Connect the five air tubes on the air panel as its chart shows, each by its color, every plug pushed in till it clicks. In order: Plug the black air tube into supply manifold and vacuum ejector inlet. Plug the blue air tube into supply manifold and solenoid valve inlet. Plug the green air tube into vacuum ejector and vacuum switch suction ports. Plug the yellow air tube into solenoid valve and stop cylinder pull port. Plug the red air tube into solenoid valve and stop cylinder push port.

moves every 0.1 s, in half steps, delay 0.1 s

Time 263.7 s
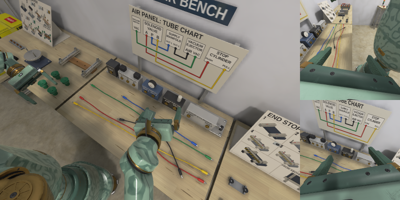C558 R520611311534539586590460483110e498582192 L391635339578541452441520422110e288637335

hold
B501496497
B504487490
B508474481
L508500499 B512462471
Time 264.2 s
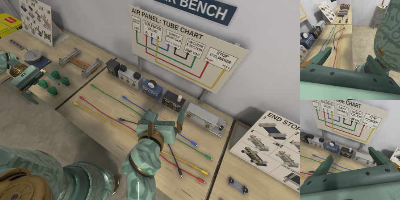C558 R524611308536539585590460481110e499582190 L396635339577541451440520423110e291637336

B515453464
B516446459
B517443457
B517443457
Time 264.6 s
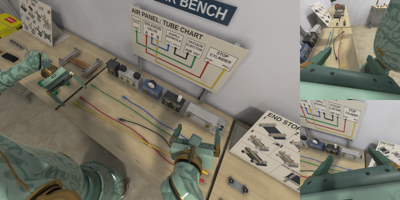C558 R553612291545539581587460471110e513582178 L429635336571541442431520430110e321637344

B516446459
R498498499 B514453464
B512463472
B508475481
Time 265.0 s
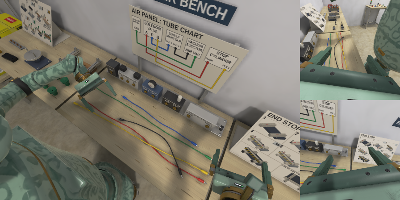C558 R581612269553539575583461461110e528582161 L462635328563542435424519438110e357637349

B504488491
hold
hold
hold
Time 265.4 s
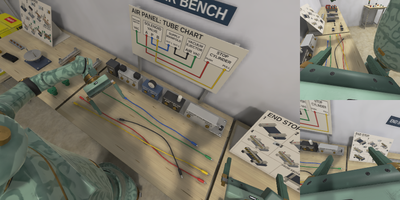C558 R585611264555539574582460459110e531582155 L468635326562541433422520440110e367637350

hold
hold
hold
hold
